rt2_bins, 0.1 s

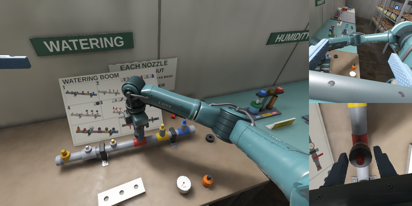R 508 -74 102, 0 -1 -100, -99 -16 0, 47. L 362 141 449, -8 -99 -7, -100 8 0, 110. Base. Camera 113 -24 549, 77 -22 -60, -28 -96 0

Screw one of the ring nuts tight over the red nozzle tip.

0 128 128 128 128 128 171 146 128 128 128 128 128 128 0 128 128 128
